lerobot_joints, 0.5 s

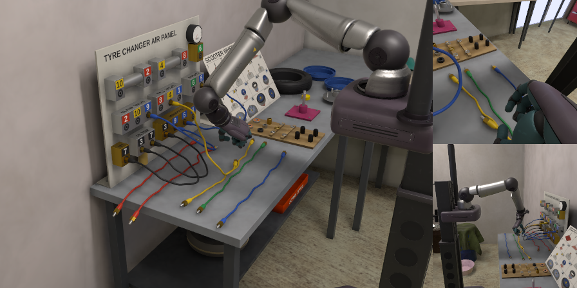R joints 10 77 44 88 107 -85 40, 491 30 905, 33 -31 -89, -81 -57 -10, 11, tips 17 28 106, 17 66 108, 6 43 74, -10 40 66, -21 39 59. Torso joints 847. Base. Camera -173 1310 1616, 44 -78 -45, -87 -50 1
{"j1.pos": 9.8, "j2.pos": 77.4, "j3.pos": 44.1, "j4.pos": 87.5, "j5.pos": 107.2, "j6.pos": -85.4, "j7.pos": 40.5, "grip.pos": 12, "thumb_x.pos": 17.1, "thumb_y.pos": 28.4, "thumb_z.pos": 106.5, "index_x.pos": 17.3, "index_y.pos": 65.9, "index_z.pos": 108.0, "middle_x.pos": 6.4, "middle_y.pos": 43.5, "middle_z.pos": 74.0, "ring_x.pos": -10.0, "ring_y.pos": 40.3, "ring_z.pos": 66.0, "little_x.pos": -21.4, "little_y.pos": 38.7, "little_z.pos": 59.3, "t1.pos": 846.7, "forward.pos": 0.0, "left.pos": 0.0, "turn_left.pos": 0.0}

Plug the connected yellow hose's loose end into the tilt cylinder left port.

{"j1.pos": 4.8, "j2.pos": 90.9, "j3.pos": 39.9, "j4.pos": 68.3, "j5.pos": 111.7, "j6.pos": -89.6, "j7.pos": 41.8, "grip.pos": 12, "thumb_x.pos": 17.1, "thumb_y.pos": 28.3, "thumb_z.pos": 106.5, "index_x.pos": 16.9, "index_y.pos": 66.2, "index_z.pos": 107.5, "middle_x.pos": 6.3, "middle_y.pos": 43.6, "middle_z.pos": 74.2, "ring_x.pos": -10.0, "ring_y.pos": 40.4, "ring_z.pos": 66.2, "little_x.pos": -20.4, "little_y.pos": 38.8, "little_z.pos": 58.6, "t1.pos": 846.8, "forward.pos": 0.1, "left.pos": 0.0, "turn_left.pos": 0.0}
